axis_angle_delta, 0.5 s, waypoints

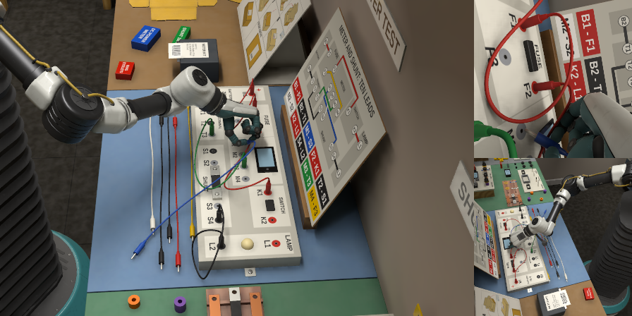R 327 -698 57, -22 -50 -84, 89 -46 5, 0, tips 18 37 106, 18 57 108, 6 45 63, -10 43 55, -22 42 51. Base. Camera -711 -1221 1131, 63 34 -69, 50 -87 3

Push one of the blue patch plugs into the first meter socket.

position: 0.2 0.2 0.3; rotation: -0.48 0.79 0.38 6.8; thumb: 0.1 0.8 -0.4; index: 0.2 -0.8 -0.4; middle: 0.0 0.0 -0.1; ring: 0.0 0.0 0.0; little: 0.1 0.0 0.1
base: 0.0 0.0 0.0
